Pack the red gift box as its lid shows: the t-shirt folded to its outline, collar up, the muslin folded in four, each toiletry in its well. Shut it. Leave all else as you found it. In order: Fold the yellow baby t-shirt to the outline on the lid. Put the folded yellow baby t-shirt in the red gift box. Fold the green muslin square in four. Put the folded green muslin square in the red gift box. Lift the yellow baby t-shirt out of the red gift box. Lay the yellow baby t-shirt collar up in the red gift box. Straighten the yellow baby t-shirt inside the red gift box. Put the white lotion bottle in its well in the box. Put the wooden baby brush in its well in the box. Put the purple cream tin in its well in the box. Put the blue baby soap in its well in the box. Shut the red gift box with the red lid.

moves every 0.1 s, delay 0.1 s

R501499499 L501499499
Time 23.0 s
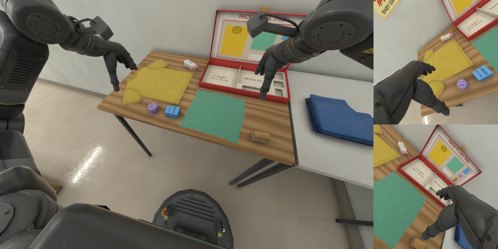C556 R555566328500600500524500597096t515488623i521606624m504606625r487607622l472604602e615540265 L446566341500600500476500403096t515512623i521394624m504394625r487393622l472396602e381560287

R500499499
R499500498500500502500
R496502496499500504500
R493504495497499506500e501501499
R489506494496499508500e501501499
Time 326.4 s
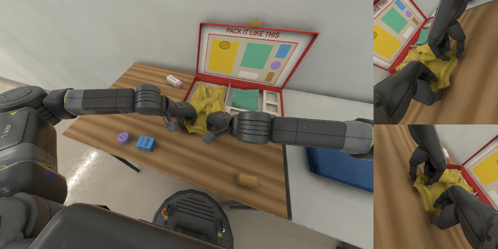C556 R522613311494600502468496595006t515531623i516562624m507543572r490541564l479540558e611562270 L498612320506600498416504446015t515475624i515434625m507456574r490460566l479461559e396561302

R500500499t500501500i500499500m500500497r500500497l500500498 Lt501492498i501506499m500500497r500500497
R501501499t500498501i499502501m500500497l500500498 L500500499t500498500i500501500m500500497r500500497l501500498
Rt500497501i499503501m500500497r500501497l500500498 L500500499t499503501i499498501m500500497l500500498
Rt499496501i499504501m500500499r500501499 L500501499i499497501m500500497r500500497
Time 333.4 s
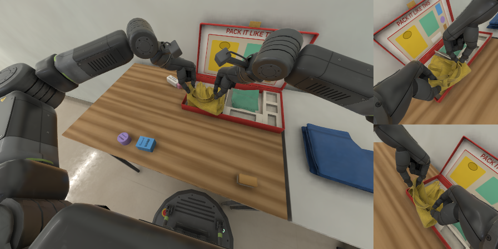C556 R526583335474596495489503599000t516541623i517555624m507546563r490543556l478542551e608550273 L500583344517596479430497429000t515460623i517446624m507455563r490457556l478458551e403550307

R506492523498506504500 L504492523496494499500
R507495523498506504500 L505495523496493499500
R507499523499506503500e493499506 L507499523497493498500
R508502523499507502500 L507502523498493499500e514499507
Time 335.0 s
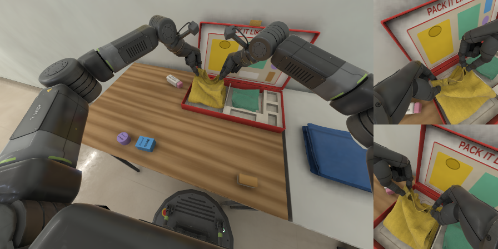C557 R536589367461592501516506599000t515541623i517555624m507546563r490543556l478542551e598554279 L511588376531592476450494413000t515460623i517446624m507455563r490457556l478458551e423553316

hold
hold
hold
R500499499
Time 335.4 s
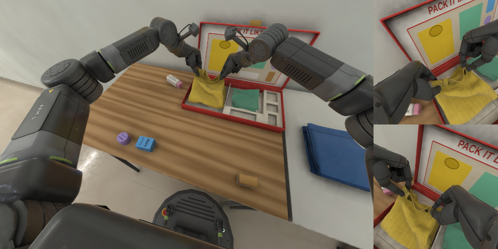C557 R537589368461592502517505598000t515541623i517555624m507546563r490543556l478542551e599555279 L511589377531592477451494413000t515460623i517446624m507455563r490457556l478458551e424553316

R500500501501499500500 L501500500501500499500
R501503503503499499500 L502503502503501499500
R503505505504499498500 L503506504505501499500
R504507506505499498500 L505507506506501499500
R504508507506499498500e499503500 L505508506506501498500
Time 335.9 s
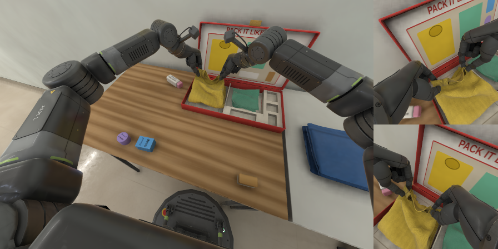C557 R537590369463593504516502599000t515541623i517555624m507546563r490543556l478542551e598556279 L512590378532593480450498413000t515460623i517446624m507455563r490457556l478458551e424554316

R504509508506499497500 L505509507507501498500
R504509508507499497500 L505509506507501498500
R502511506507498496500 L504512505508501499500
R503512505507498495500 L503512505509502499500
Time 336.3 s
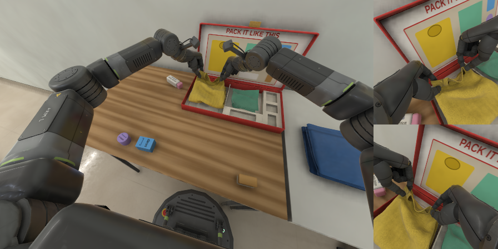C556 R539595374466593512514493599000t515541623i517555624m507546563r490543556l478542551e599558279 L514595382534593488449507414000t515460623i517446624m507455563r490457556l478458551e425558316

R502511505508498495500 L503512505509502499500
R502511505507499496500 L502512504508501499500e500506500
R502512504505499497500 L502511502506501499500
R502511503 L501510501
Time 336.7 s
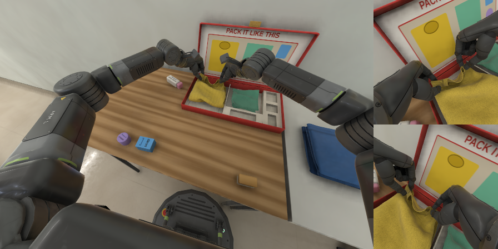C556 R540600376472594520510482598000t515541623i517555624m507546563r490543556l478542551e599561279 L515600384535594498447518417000t515460623i517446624m507455563r490457556l478458551e424561315

R501510502502500499500 L501510501502500500500
R500507501 L501507501
L501503500501500500500
hold
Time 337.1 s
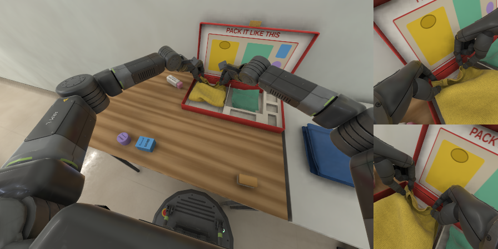C556 R541605378474594523510479597000t515541623i517555624m507546563r490543556l478542551e598564279 L515605385535594501447521418000t515460623i517446624m507455563r490457556l478458551e424563315

hold
hold
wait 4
R500500497501499499500 L500500498502501500500
R500501496503499497500t503525488 L500501498503501501500
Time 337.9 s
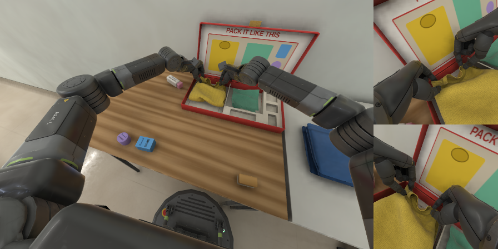C556 R541605378474594523510479597000t515541623i517555624m507546563r490543556l478542551e598564279 L516605386535594502447522418000t515460623i517446624m507455563r490457556l478458551e424563315

R501502497505499497500t502518492i503481492m500499503r500499502l501499502 L500502499505501500500t503480491i504520491m500500502r500501502l501501501
R501501500506500498500t501503498i501495498r500498506l501499503 L501500500506501499500t501495498i501506498m500501503r500501504l501501503
R501500501506500498500t499493501i498505501m500499510r500498505l501497507 L500500501507500498500t500506501i499495501m500501510r501504507l501502507
R500499502507500497500t499492501i497506501m500500506r500499507l500499504e500503499 L501499502507500497500t500506501i499494501m500501506r500502508
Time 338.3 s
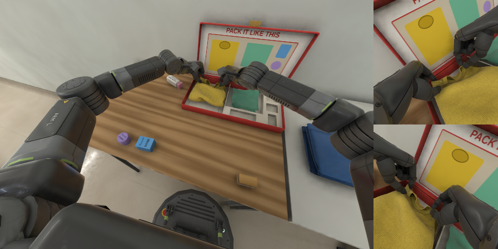C556 R541606378477593529508472596000t515540623i518554624m507545565r490541560l478541553e599566278 L516606386536593508446528421000t515460623i516446624m507455565r490458559l478459553e423564315

R501498503508500497500t500490502i497509502m500501505l500499502 L501498503508500497500t500509501i499491501
R502497504509500497500t500494501i499505501m500500502r500500504l500500502 L502497504509500497500t500505501i499495501m499500502l500501502
R502496504508500498500t500498501i499502500 L502496504508500497500i500498500
R501494503507500498500i500499500 L502494503507500497500m500500502r500500501
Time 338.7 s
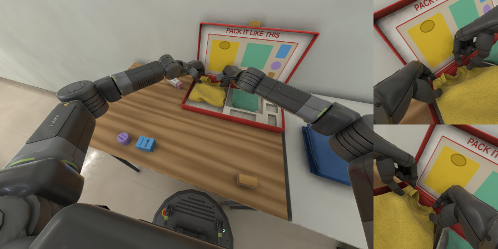C556 R542605380481590539506461592007t515531624i515562626m507545572r490541566l478540557e599568277 L516605388539590519447539424006t515468624i515438626m506456572r490460565l479461559e422567314

R501490502506500498500t500501500m500500501l500500501 L501490502506500498500m500500502
R501487500i500501500m500500501 L501487500
R501484498i500501500l501500501 L500483498
R500480496498500501500t500498500m500499501 L500479496498500501500t500501500i500499500e499486502
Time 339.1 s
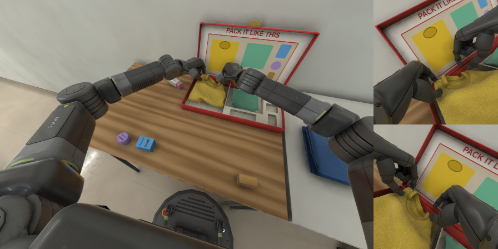C556 R542601381483588545505455589006t515532624i515562626m507544573r490541566l478539559e600569276 L517601390542588524448545427006t515469625i516438625m506456574r490460566l478461559e421568313

R498476493495500502500i500501500 L498477492495500502500e498481503
R496474488492500503500t500497500i500502500e503476503 L496474488492500503500t500502500i499497500e497479502
R494474481489500503500e504474501 L494474481489500504500e495479501
R493475478488500504500e503477500 L493474478488500504500e495480500
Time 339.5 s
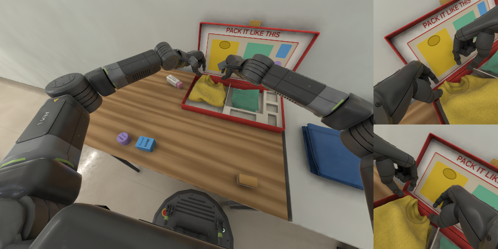C557 R541592377480590538507463593009t515530624i515563626m507543574r490541566l479540559e601562277 L515592386539591517447537424008t515470625i515437625m506456574r490460566l478461559e419561314

R495484484492500503500e501486500 L495483484492500503500e497487500
L498493493
hold
hold
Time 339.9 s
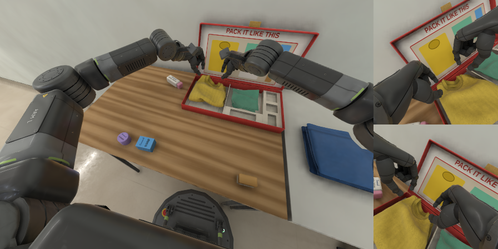C556 R539587373477593529508472596010t515529624i515564626m507543574r490541566l479540559e602556277 L514587381536593508446528421009t515471625i515436625m506456574r490460566l478461559e418556314

hold
R499498493498497498500t500499500i499501500 L498498494500501502500t500501500i500499500
R498499489497495496500t500498500i499502500 L495499490500501505500t500502500i500498500
R497500486496494494500 L494499487499501507500
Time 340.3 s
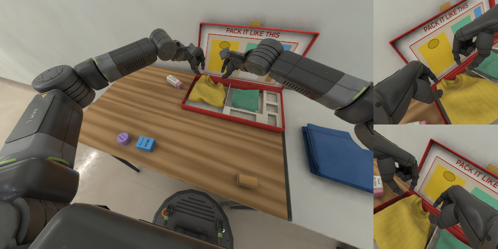C556 R539587371478594527505473596010t515529624i515564626m507543574r490541566l479540559e603555276 L513587380534594508445527421010t515471625i515436625m506456574r490460566l478461559e417556314

R496500485495494494500i500502500 L494500486499502507500t500502500i500498500
R496500483495493493500t500498500i500502500 L494501484498502508500t500502500i500498500
R496500482495492493500i500502500 L493501484498502509500i500498500
R496501481494492493500t500498500i500503500 L493500483499502509500t500502500i499497500
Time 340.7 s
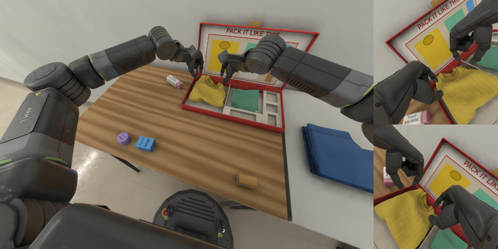C556 R538588365485597519494480598014t515527624i515567626m507543574r490541566l479540559e603553276 L510588374524597505441519422013t515473625i515433625m506456574r490460566l478461559e416553313

R496501481494492493500 L493501483499502509500t500502500
R495504482495493493500t501498500 L493504483499501508500
R495507483495495494500 L494507484499501507500i500499500
R495510484495496495500 L495511485499501507500
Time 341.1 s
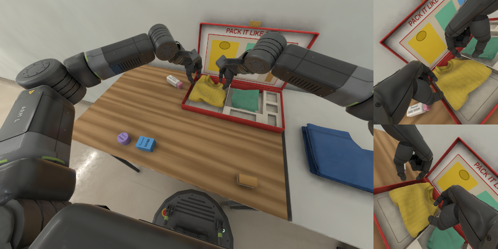C556 R536590357493599510482489598017t515525624i515569626m507543574r490541566l479540559e604550276 L507590367512599504437511423016t515475625i515431625m506456574r490460566l478461559e414551313

R495512484496497496500i500501500 L496512485499500506500t500501500e499498500
R495513484496498496500e499499501 L496513485499500506500e499498500
R495513485496498496500 L495514486499500505500
R496513489 L496514490499500504500
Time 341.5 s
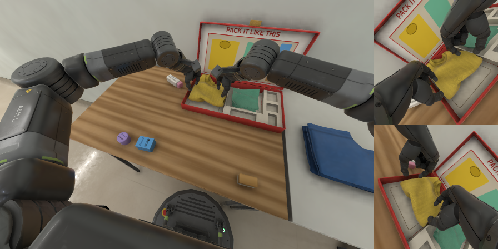C557 R534595351499600504478496597018t515524624i515570626m507543574r490541566l479540559e603550276 L504595361504600502436504423017t515476625i515431625m506456574r490460566l478461559e413550312

R497517492498499498500 L498516493
R500517496 L500516497500500501500
R500516498 L500517498
R501517499 L500516498
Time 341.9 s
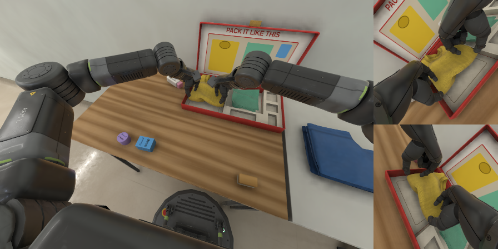C556 R533602348501600501476499597018t515524624i515570626m507543574r490541566l479540559e603552277 L503602359501600502436502423017t515476625i515431625m506456574r490460566l478461559e413552312

R501515499 L500515499
R501514499 L501514499
R500512499 L501512499
R500507499 L500507499
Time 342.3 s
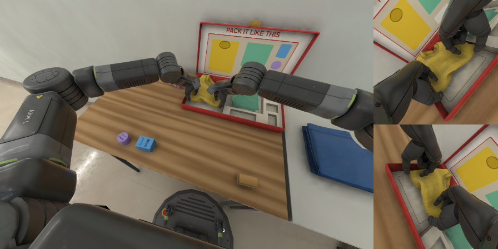C556 R534608348501600501476499597018t515524624i515570626m507543574r490541566l479540559e603556277 L503609359501600502436502423017t515476625i515431625m506456574r490460566l478461559e413556312

R500502499
Li500499500
hold
hold
R500501499503500500500 L499501498502500500500
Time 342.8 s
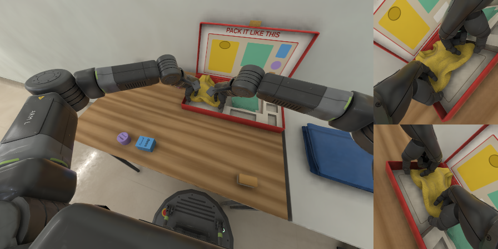C556 R533610348501600501476499597018t515524624i515570626m507543574r490541566l479540559e603557277 L503610360501600502436502423017t515476625i515430625m506456574r490460566l478461559e413557312

R500502498507500498500i500500499 L499503497506499499500
R500502497507500498500t500501500i500498499 L499503497507499498500t501499500i500501501
hold
R500501499501500500500t500504500i500497500 L499501499501500500500t501498500i499500500
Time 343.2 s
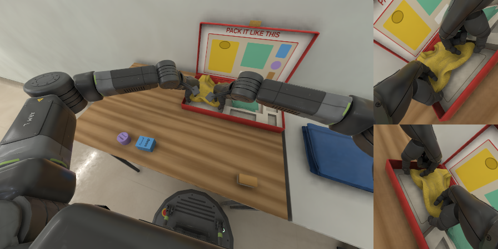C556 R533610348503600509476492597017t515524624i515569625m507543574r490541566l479540559e604558276 L503610359503600509437509423017t515476625i515430626m506456574r490460566l478461559e411558312

Rt501515496i502487497m500500498r500500498l500500499 Lt500498500i500503500
R500501499t502525492i503477493m500500497r500500497l500500497
Rt502523492i503477492m500500497 L499500499i500503500
Rt501511497i502489497m500500497r500500497
